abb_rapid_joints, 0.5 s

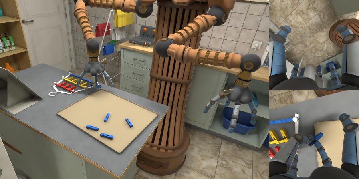R joints 83 96 -125 127 72 -59 24, 442 -454 61, 1 0 -100, 92 40 1, 8, tips 0 -15 178, 115 0 177, 1 13 178, -116 0 177. L joints -41 71 92 116 -72 -97 16, 580 376 150, 0 0 -100, 0 -100 0, 195, tips 0 110 179, 110 0 179, 0 -110 179, -110 0 179. Torso joints 457. Base. Camera 1440 141 704, -83 -25 -50, -32 94 6
T_ROB_R: MoveAbsJ [82.7,96.2,-124.5,127.0,72.5,-58.6,24.0], vmax, fine, tool0;
T_ROB_R: g_MoveTo 8.0;
T_ROB_R: Set_thumb [0.0,-14.5,177.8];
T_ROB_R: Set_index [115.5,0.1,176.8];
T_ROB_R: Set_middle [0.5,13.1,177.8];
T_ROB_R: Set_ring [-116.0,0.1,177.1];
T_ROB_L: MoveAbsJ [-41.1,71.0,91.7,116.1,-72.0,-96.9,15.8], vmax, fine, tool0;
T_ROB_L: g_MoveTo 195.4;
T_ROB_L: Set_thumb [0.0,109.8,178.8];
T_ROB_L: Set_index [109.8,0.0,178.8];
T_ROB_L: Set_middle [0.0,-109.8,178.8];
T_ROB_L: Set_ring [-109.8,0.0,178.8];
Set_torso [456.8];
Set_base [0.0,0.0,0.0];

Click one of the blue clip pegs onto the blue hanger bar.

T_ROB_R: MoveAbsJ [95.5,103.9,-130.5,123.4,78.1,-49.1,-20.6], vmax, fine, tool0;
T_ROB_R: g_MoveTo 0.0;
T_ROB_R: Set_thumb [0.0,-0.3,169.3];
T_ROB_R: Set_index [115.6,0.1,176.7];
T_ROB_R: Set_middle [0.4,-7.5,164.3];
T_ROB_R: Set_ring [-116.2,0.1,177.1];
T_ROB_L: MoveAbsJ [-41.1,71.1,91.6,116.1,-72.1,-96.9,15.8], vmax, fine, tool0;
Set_torso [455.8];
Set_base [0.0,-0.1,0.0];
